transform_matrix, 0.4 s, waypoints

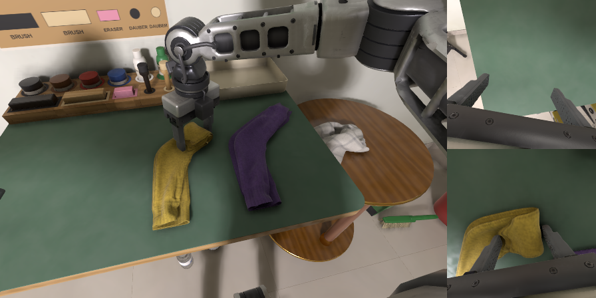R 478 -48 796, -4 5 -100, 53 -84 -6, 72. L 369 304 889, 23 -10 -97, -40 -91 0, 110. Base. Head -15 48. Camera 116 -20 1150, 65 -17 -74, -26 -97 0
right matrix: 0.845 0.534 -0.036 0.478 0.535 -0.843 0.053 -0.048 -0.002 -0.064 -0.998 0.796; gripper: 0.072
left matrix: 0.884 -0.404 0.234 0.369 -0.391 -0.915 -0.101 0.304 0.255 -0.002 -0.967 0.889; gripper: 0.110
base: 0.000 0.000 0.000
head: -0.261 0.839

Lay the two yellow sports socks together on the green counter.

right matrix: 0.845 0.533 -0.043 0.480 0.534 -0.843 0.061 -0.051 -0.004 -0.074 -0.997 0.796; gripper: 0.066
